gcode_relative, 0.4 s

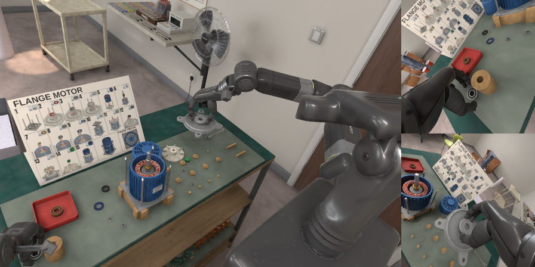R 500 -217 1132, 0 0 -100, 91 42 0, 37, tips 15 21 124, 23 72 125, 6 73 126, -10 43 56, -22 42 51. L 476 353 901, 0 0 -100, -86 50 0, 43, tips 15 -18 124, 24 -76 125, 6 -76 125, -10 -40 66, -21 -39 59. Base. Camera -4 337 1664, 52 -59 -62, -64 -75 17

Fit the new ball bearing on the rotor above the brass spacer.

T1 G91 G1 X0.0 Y0.0 Z0.0 A0.0 B0.0 C0.0 S22.3
T2 G91 G1 X0.3 Y-1.7 Z-12.9 A0.0 B0.0 C0.0 S43.2
